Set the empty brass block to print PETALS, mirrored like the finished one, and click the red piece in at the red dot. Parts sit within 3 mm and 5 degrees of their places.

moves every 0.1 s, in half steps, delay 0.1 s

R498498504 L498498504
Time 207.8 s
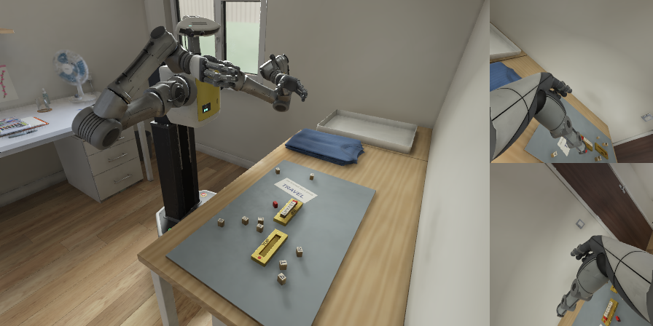C529 R494537455599513496495502400104t509490633i525612635m507613635r489613631e392576435 L551573539486524404401487511104t509510633i525388635m507387635r489387631e559616648

B500497500
B499490500
B497481500
L496498495 B495471500
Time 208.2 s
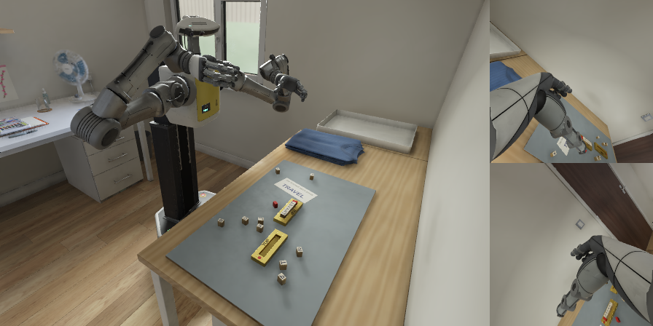C529 R493537454599514496495502400104t509490633i525612635m507613635r489613631e391576433 L550573537486524404401487511104t509510633i525388635m507387635r489387631e558616647

B494462500
B493454500
B492448499
B491442499
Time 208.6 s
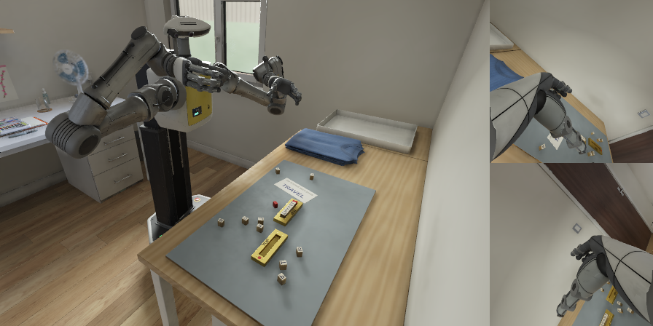C529 R483537439599513496495502400104t509490633i525612635m507613635r489613631e383576420 L540573522486524404401487511104t509510633i525388635m507387635r489387631e549616634

B491437500
B491434500
B490432499
B490431499
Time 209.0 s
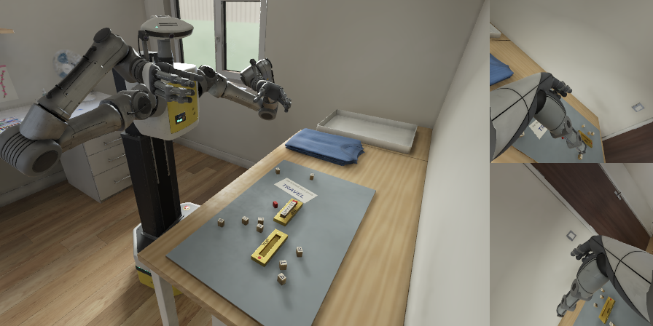C529 R470537418599513496495502400104t509490633i525612635m507613635r489613631e368576398 L527573501486524404401487511104t509510633i525388635m507387635r489387631e535616611

B490433500
B490436500
B491439499
B492444499
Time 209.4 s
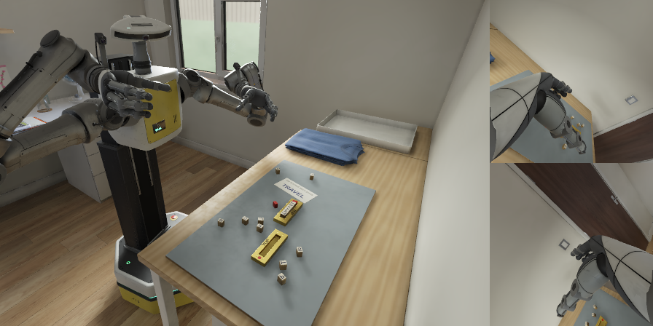C529 R452537390599513495495502400104t509490633i525612635m507613635r489613631e352576373 L510573473486524404401487511104t509510633i525388635m507387635r489387631e519616586

B493451500
B494458500
B495466500
B496475499
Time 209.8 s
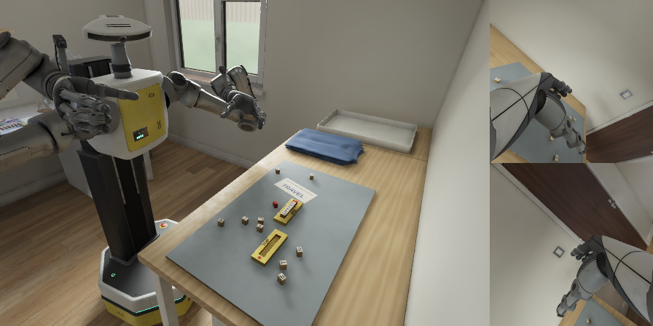C529 R440537372599513495495502400104t509490633i525612635m507613635r489613631e340575354 L499573455486525404401487511104t509510633i525388635m507387635r489387631e508616567

B497485500
hold
hold
hold
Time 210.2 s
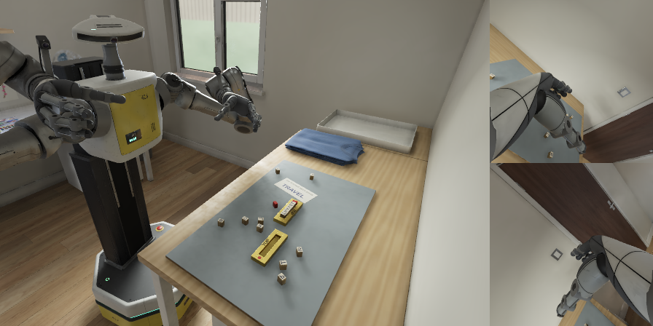C529 R437537368599513495495502400104t509490633i525612635m507613635r489613631e336575348 L495573451486524404401487511104t509510633i525388635m507387635r489387631e503616561

hold
hold
hold
hold
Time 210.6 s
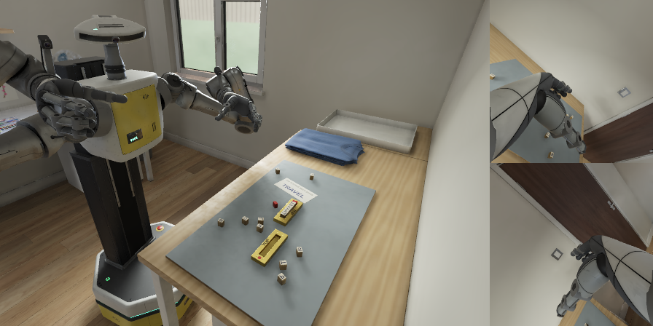C529 R437537368599513495495502400104t509490633i525612635m507613635r489613631e336576348 L496573451486525404401487511104t509510633i525388635m507387635r489387631e504616561

hold
hold
Ri498500500m499491500r500498500
Ri496500500m498468493r499474500
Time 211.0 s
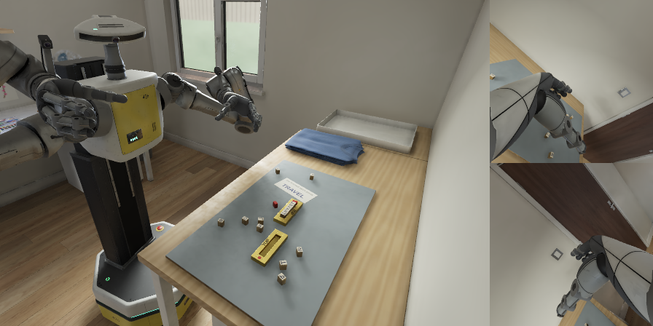C529 R438537368599513495495502400104t509490633i525612635m507613635r489613631e336576348 L496573451486524404401487511104t509510633i525388635m507387635r489387631e504616561

Ri493500500m499443471r499442481
Ri493500499m501448453r500436454
Rm502468454r501459445
Rr502485462
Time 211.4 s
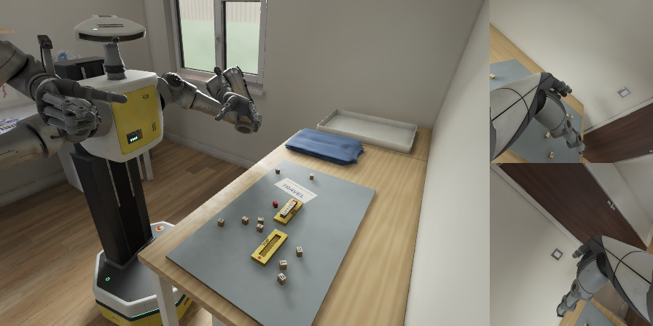C529 R438537368599513495495502400075t509490633i517610635m506552599r488549601e336576348 L496573451486524404401487511104t509510633i525388635m507387635r489387631e504616561

hold
Rm500499496r501499493
Rr500501495
Li498500500m499509500r500503500
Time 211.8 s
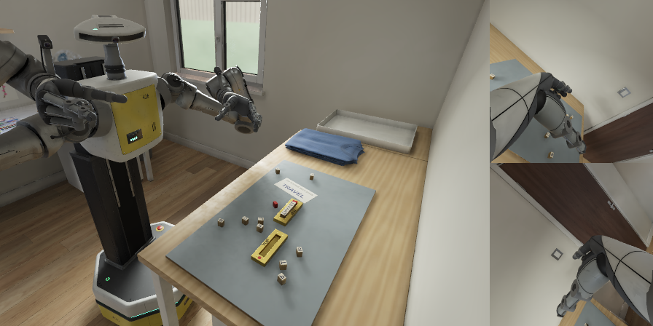C529 R438537368599513495495502400071t509490633i516608636m507547581r490543574e336576348 L496573451486524404401487511104t509510633i525388635m507387635r489387631e504616561

Li496500500m499532493r499526500
Li493500500m499557471r499558481
Li493500500m500552453r500564454
Lm502532454r501541445
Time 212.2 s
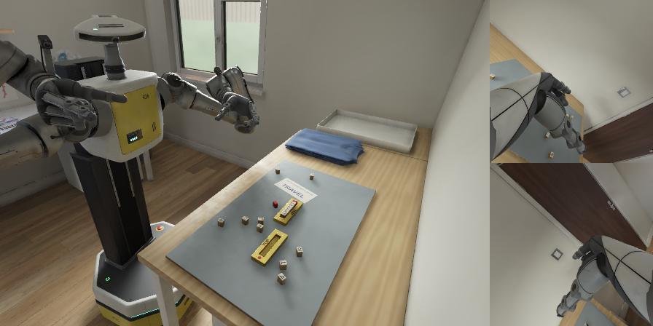C529 R438537368599513495495502400071t509490633i516608636m507547580r489544571e336576348 L496573451486524404401487511083t509510633i520388635m505433619r487430624e504616561

Lr502515462
Lr501502485
Lm500501496r501500493
Rt500503501i500502500 Lt500497501i500503501
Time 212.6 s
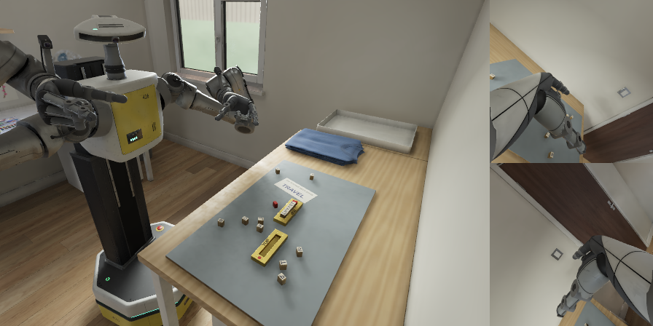C529 R438537368599513495495502400071t509490633i516608636m507547580r489544571e336576348 L496573451486524404401487511074t509510633i516388634m507453582r489457576e504616561

R508510502501498503500t501506501i500499500 L503486511t501494501i500509502m500500499
R523526499499494506500t501509501i500495500 L508468523t501491500i500512501
R540548497499490511500t502510500i500491500 L515446540t502490500i500513500
R557568494500486518500t502509500i500490500 L520428552t502490500i500511500
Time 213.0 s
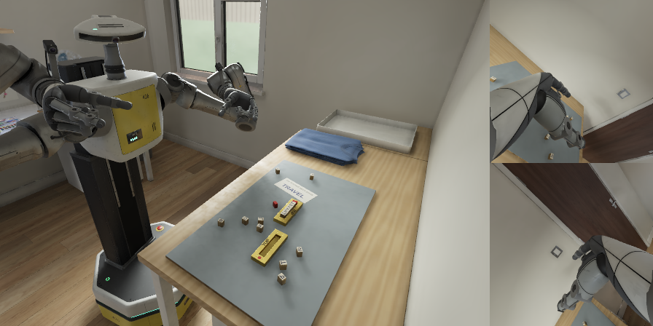C529 R441541367599516498498502400062t510497634i516604636m507547580r489544571e336577348 L497569454486524404401487511060t510502634i516399636m507453580r490456572e505614562

R566578495499484520500t502509500i500490500 L524416561t502490500i500510500
R567580493499482520500t502509500i500490500 L526412562t502490500i500510500e513446532
R567582493499482520500t502510500i500489500 L524412561t502489500i500511500e510448528
R567582493498484521500t502510500i500489500 L524414561t502489500i500506500e506448531
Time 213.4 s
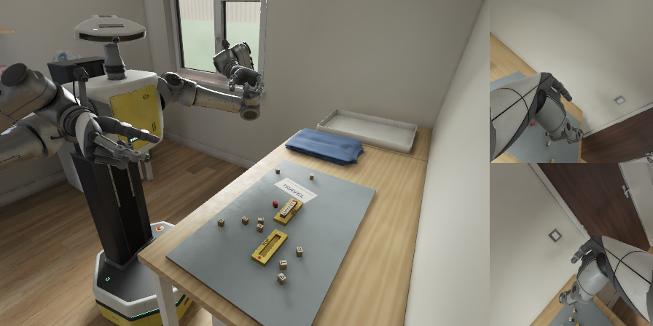C529 R456559366595530510510502400044t512509634i516592636m507547580r489544571e337578348 L503551466486525404401487511042t512490634i516412635m507453580r490456572e508601569

R567580493496484520500t502510500i500490500 L524414561t502490500i500505500e504446527
R567580493496484520500t501508500i500496500 L524414561t500501500e504450522
R570582492494482520500t500499500i500497500e553522485 L520426552t500490499i501515498m500500498r500500498
R570580492494482520500t500511498i501485497m500500498r500500498e562544486 L516446538t500502500i500502500m500501500r499500500
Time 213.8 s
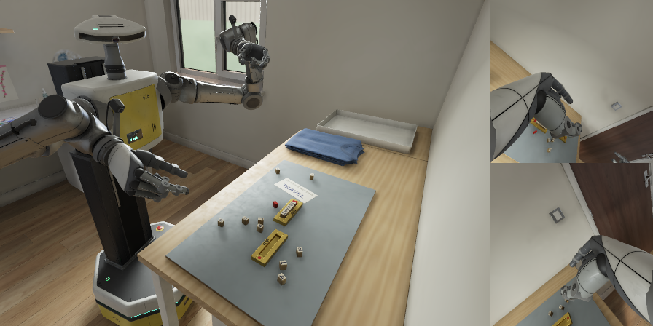C529 R471578364587545520522501402029t513520634i516582636m507547580r489544571e343575346 L508533479486525404401487511031t513482634i516418635m507453580r490456572e509589575

R570582492494484520500t500498500i500498500m500500501r500499500e572554489 L508468520t500498500
R570582492494484520500t500502500m500500501r500500501e568558491 L502488508t500501501m500500501r500500501
R570580492492484519500i499507501r500500501 Lt500499500
R569578494492482519500
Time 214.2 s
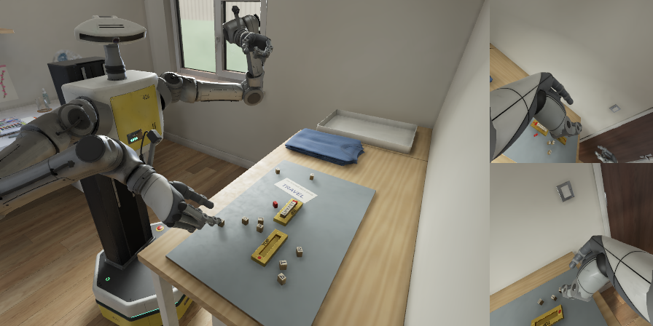C529 R486596363577558528534501406026t514521634i517578636m507547580r489543571e357585344 L510527483486525404401487511027t514480634i516420635m507453580r489456571e509584577

R569582494491482518500
R572582493492484516500
R572582493491484518500
R572580493489484517500
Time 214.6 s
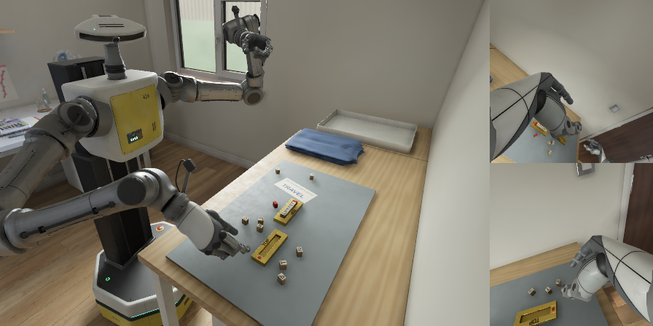C529 R501615361564569534546501411026t514521634i516580635m507547580r489543571e371594344 L510527483486524404401487511026t514479634i516420635m507453580r489456571e509584577

R572580493489484517500
R571580495489484517500 L496498503
R561568496489486512500
R544550499491490509500
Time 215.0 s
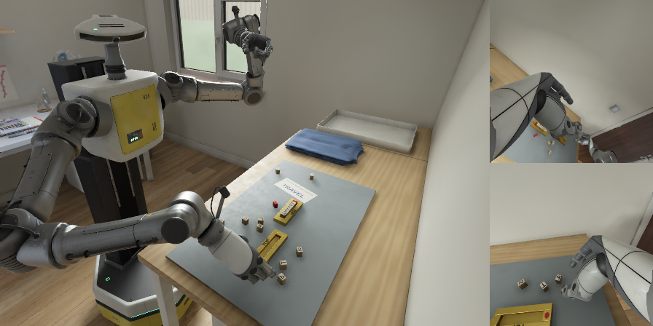C529 R516633360550579535557501418026t514521634i516580635m507547580r489543571e388601348 L510527483486524404401487511026t514479634i516420635m507453580r489456571e509584577

R523526499495496504500
R507508499
hold
R499498502500500500500
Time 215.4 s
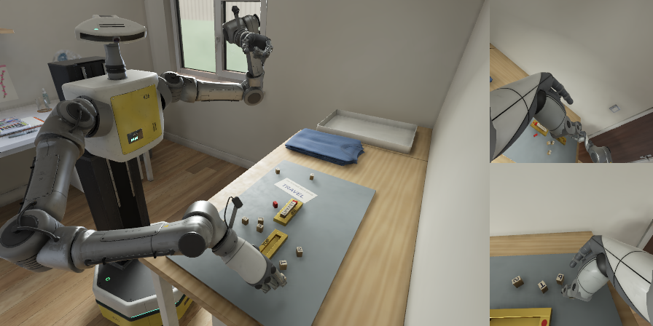C529 R520639359547581534559500419026t514521634i516580635m507547580r489543571e394603350 L510527483486524404401487511026t514479634i516420635m507453580r489456571e509584577

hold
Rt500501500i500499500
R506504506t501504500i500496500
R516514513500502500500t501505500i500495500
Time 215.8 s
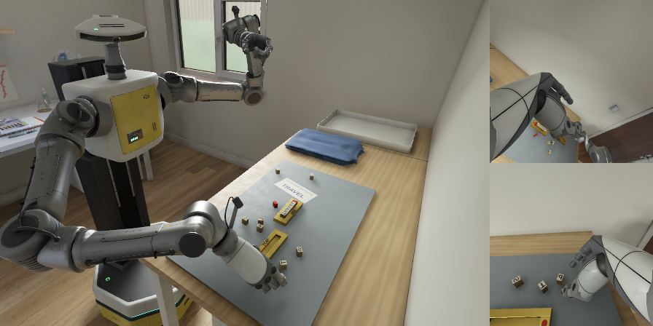C529 R521639359547581535559500420026t514521634i516580635m507547580r489543571e395603350 L510527483486524404401487511026t514479634i516420635m507453580r489456571e509584577

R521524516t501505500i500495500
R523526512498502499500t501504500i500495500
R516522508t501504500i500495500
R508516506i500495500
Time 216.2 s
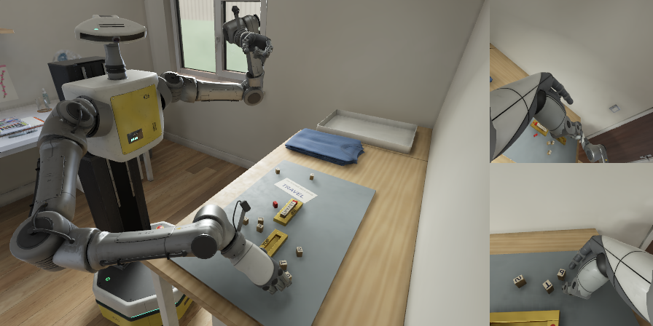C529 R525644362547582534559500419017t515527634i517574636m507547580r489543571e399606352 L510527483486524404401487511026t514479634i516420635m507453580r489456571e509584577

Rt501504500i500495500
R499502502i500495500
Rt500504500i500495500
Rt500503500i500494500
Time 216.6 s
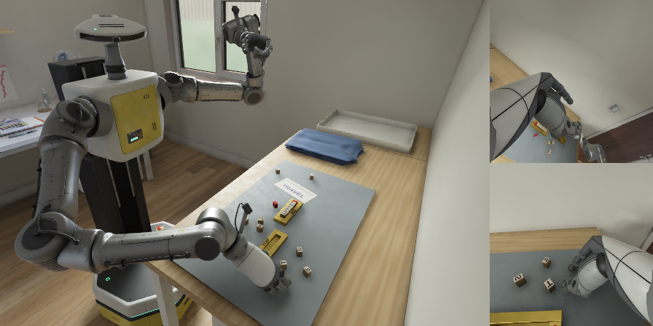C529 R526646363547581534558500419010t515531634i517568636m507547580r489543571e400607353 L510527483486524404401487511026t514479634i516420635m507453580r489456571e509584577

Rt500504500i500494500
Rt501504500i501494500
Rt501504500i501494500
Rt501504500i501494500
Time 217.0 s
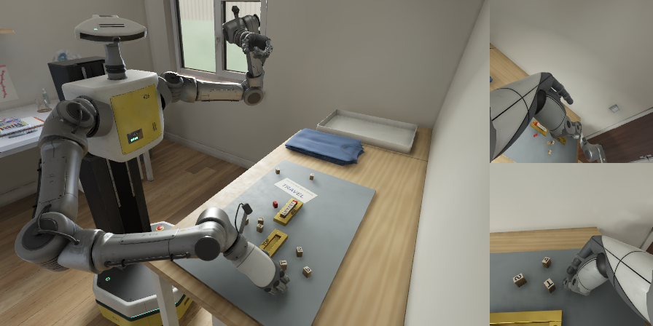C529 R526646363547582534558500419002t516536634i517561636m507547580r489543571e400607353 L510527483486524404401487511026t514479634i516420635m507453580r489456571e509584577

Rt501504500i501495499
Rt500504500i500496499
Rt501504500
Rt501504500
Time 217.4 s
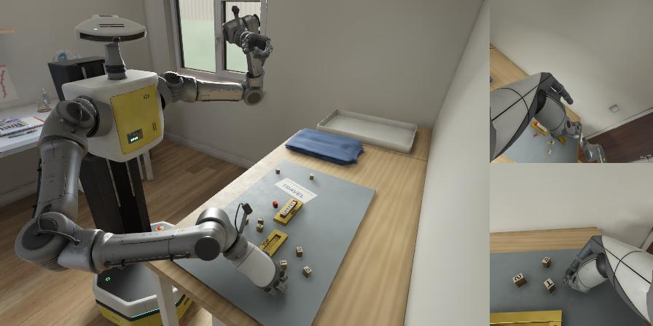C529 R526646363547582534558500419000t517540634i518555635m507547580r489543571e400607353 L510527483486524404401487511026t514479634i516420635m507453580r489456571e509584577

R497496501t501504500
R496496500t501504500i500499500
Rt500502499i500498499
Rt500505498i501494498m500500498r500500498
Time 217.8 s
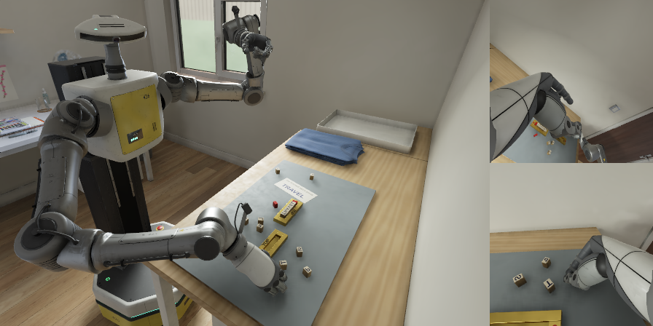C529 R526646362547582534558500419000t517543635i518557636m507547580r489543571e400607353 L510527483486524404401487511026t514479634i516420635m507453580r489456571e509584577

Rm500500496r500500497
Rr500500497
R498490504t500504499i500496499r500500498
R498472504t499496500i500505501m500500501r500501500e506498501
R504454502500502500500t497485500i498517501m500500503r500500502
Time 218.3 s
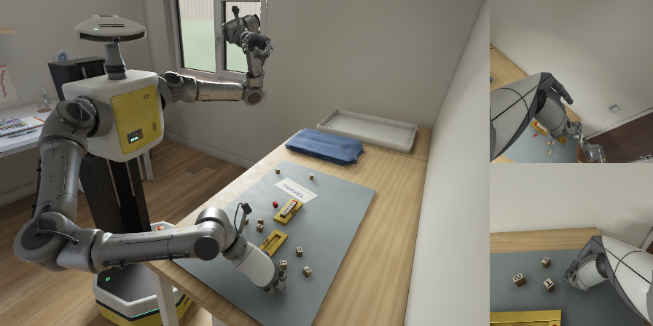C529 R526646363547582534558500419000t517543634i518555636m507547577r489544568e400607353 L510527483486524404401487511026t514479634i516420635m507453580r489456571e509584577

R522450505498506504500t496479500i498524500m500500504r500500503
R539458507496508507500i498524500
R547488509496508507500i499512499m500500501
R541510508494508506500i500504499r500500501
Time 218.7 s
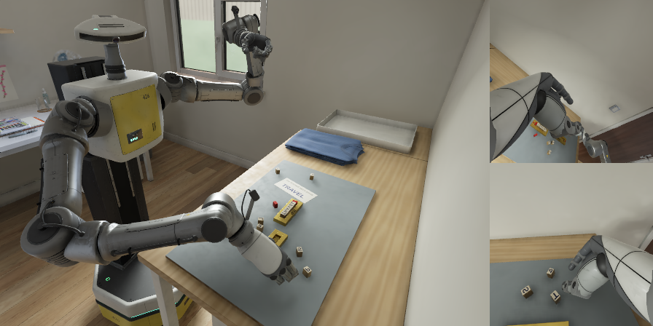C529 R530637363546583531555500417021t514524634i516576636m507547580r489544571e406603354 L510527483486524404401487511026t514479634i516420635m507453580r489456571e509584577

R522510505
hold
hold
hold
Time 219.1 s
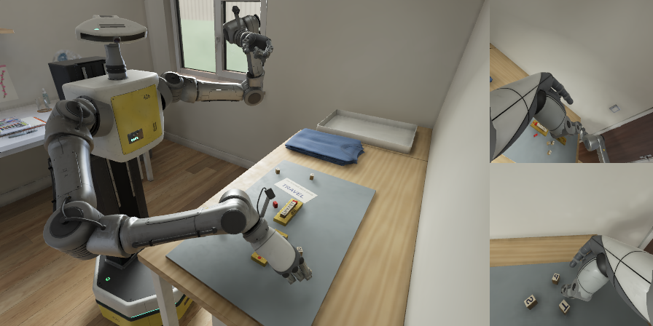C529 R536638364545585527552500415026t514521634i516580635m507547580r489544571e413602357 L510527483486524404401487511026t514479634i516420635m507453580r489456571e509584577

R513510509t501504500i500498500
R527520517t501506500i500495500
R530528521t501506500
R525528518501500498500t501505500i500495500
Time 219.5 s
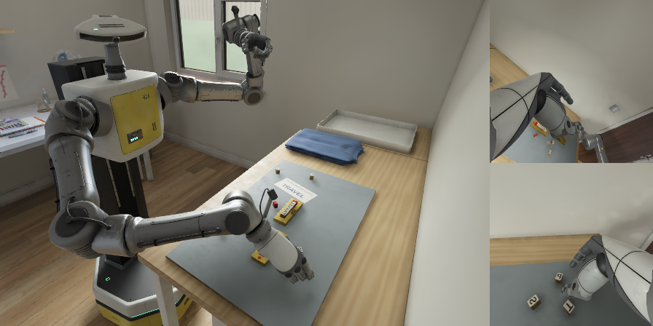C529 R539641366545585528553500415023t514524634i516579635m507547580r489544572e416603359 L510527483486524404401487511026t514479634i516420635m507453580r489456571e509584577

R517520511t501504500i500495500
R506512506t501504500i500495500
R501506503t501504500i500495500
Rt501504500i500495500
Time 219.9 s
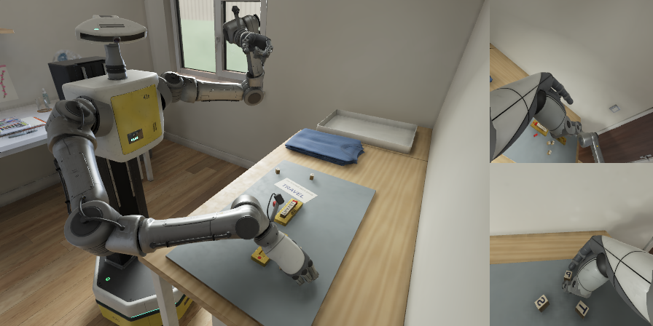C529 R543646368545585528553500415014t515530634i517573636m507547580r489544572e420606362 L510527483486524404401487511026t514479634i516420635m507453580r489456571e509584577

Rt501504500i500495500
Rt501504500i500495500
Rt500504500i500495500
Rt501504500i501494500
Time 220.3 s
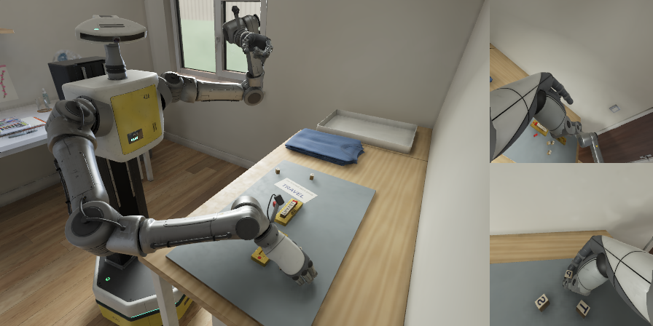C529 R543646368545585528553500415007t516534634i517567636m507547580r489544572e420606362 L510527483486524404401487511026t514479634i516420635m507453580r489456571e509584577

Rt500503499i500496499
Rt500507497i501492497m500500497r500500498
Rt501512496i502489495r500500497
Rt501512496i502490496m500500496r500500497
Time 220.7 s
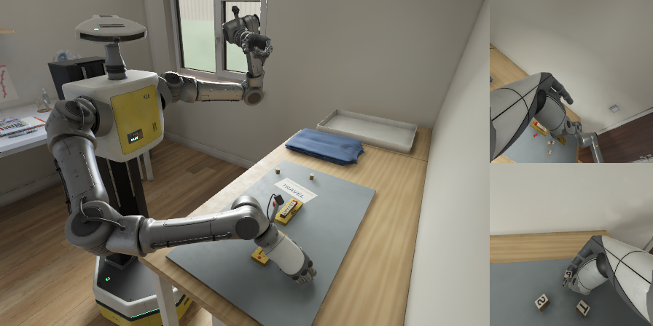C529 R543646368545585528553500415005t516535634i517565636m507547580r489544571e420606362 L510527483486524404401487511026t514479634i516420635m507453580r489456571e509584577

R497494501t501512497i502490497m500500497r500500497
R497476501t501512497i501490497m500500497r500500497
R495456504t501511497m500500497r500500497
R486448518500508500500
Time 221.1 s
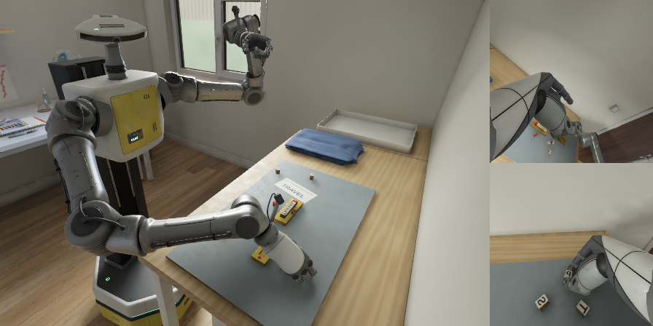C529 R543645368545585528553500415004t516536634i517565635m507547576r489544567e420605362 L510527483486524404401487511026t514479634i516420635m507453580r489456571e509584577

R476450532500516500500t501511497i502489497m500500497r500501497
R463458553500524500500t501511497m500500497e505498503
R452466569499532502500t501511497m500500497r500501497e512508511
R447476578499538502500t501511497m500500497r500501497e523508517
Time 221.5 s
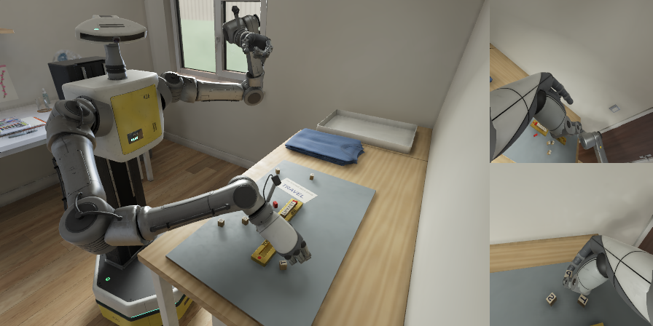C529 R539634375549584523543500410004t516536634i517565635m507548572r489545564e419602361 L510527483486524404401487511026t514479634i516420635m507453580r489456571e509584577

R447482578500538500500e534490518
R447490578502538501500t501511497m500501497r500501498e544468519
R447496578501538503500e554450522
R447498578500538504500e560444528
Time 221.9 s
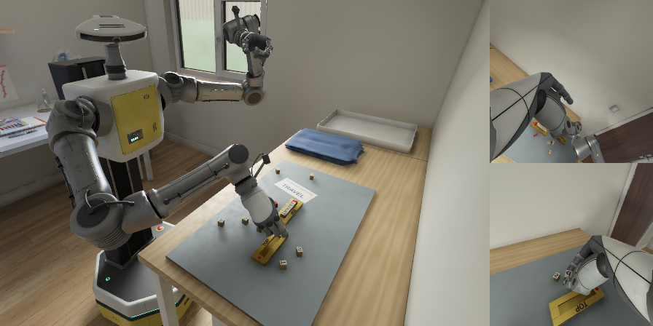C529 R528631390554584509516500401004t516536634i517565636m507548569r489546561e425600363 L510527483486524404401487511026t514479634i516420635m507453580r489456571e509584577

R447500578501538503500e567446540
R447508578499538502500e570452551
R450516577500538504500e572442557
R449520579501538503500e579416572
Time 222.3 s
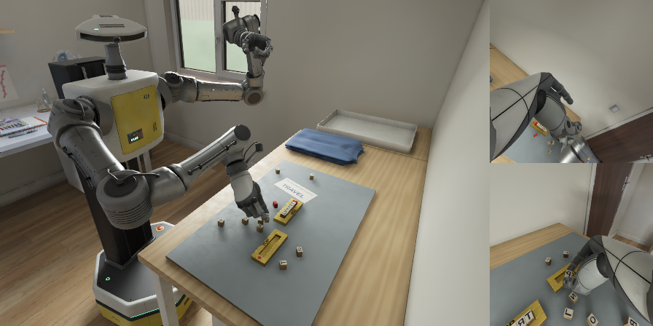C529 R517631406554584494489500401005t516536634i517565636m507549568r489546560e437589370 L510527483486524404401487511026t514479634i516420635m507453580r489456571e509584577

R448522576501538503500e577410582
R446522575501538503500e570426590 Le500504500
R449522570501538503500e558452590
R458524557500532504500e544482575
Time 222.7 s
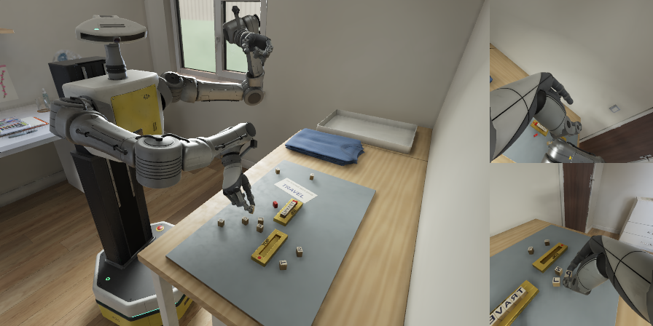C529 R506636422550584479462500408005t516536634i517565636m507549568r489546560e453572387 L510527483486524404401487511026t514479634i516420635m507453580r489456571e509584577

R469524540501522503500e531498553
R482528522501512503500e519504533
R494526508e510504519
R497520501502500501500e506500510
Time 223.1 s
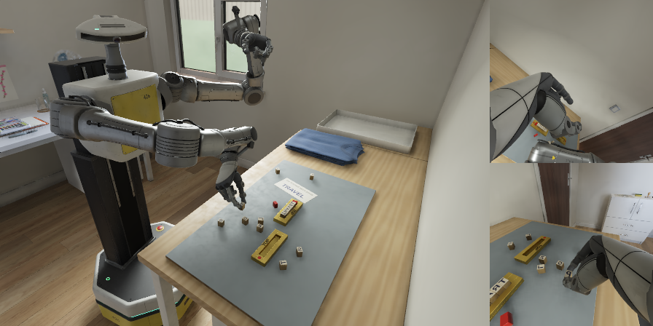C529 R500641431546584471447499415005t516536634i517565636m507549568r489546560e459570399 L510527483486524404401487511026t514479634i516420635m507453580r489456571e509584577

R498514499e505496507
R496508498e504498505
hold
hold
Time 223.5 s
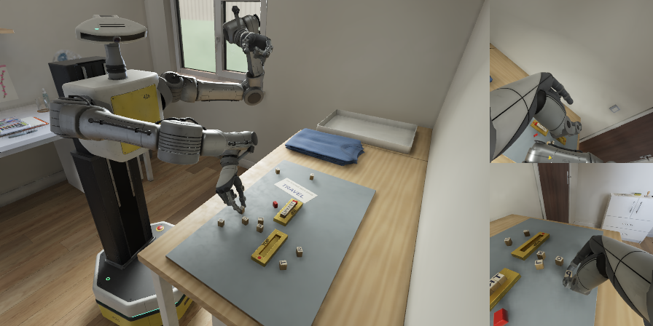C529 R499645431545584471447499415005t516536634i517565636m507549568r489546560e460569400 L510527483486524404401487511026t514479634i516420635m507453580r489456571e509584577

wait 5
Rt501505498i501494498
R496500498t500501500i500499500e502488505
Rt500499500i500501500
hold
